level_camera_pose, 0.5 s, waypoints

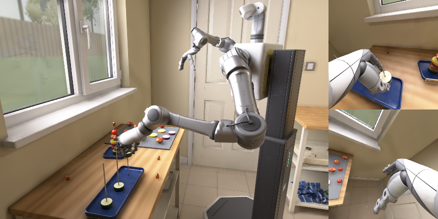R 164 106 1566, 0 100 0, -73 0 69, 104, tips 9 -10 133, 25 112 135, 7 113 135, -11 113 131. L -168 412 837, -17 91 39, 91 0 41, 23, tips 14 -20 134, 16 -71 135, 7 -47 72, -11 -45 64. Base. Camera 536, 0 26 97, 100 1 0
R541527641500600500427500569104t500500500i500500500m500500500r500500500 L458603459483591539591500541023t500500500i500500500m500500500r500500500 B500500500

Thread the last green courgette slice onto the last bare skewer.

L458625459482591539591500541007t501490498i501509498m500499497r500499498
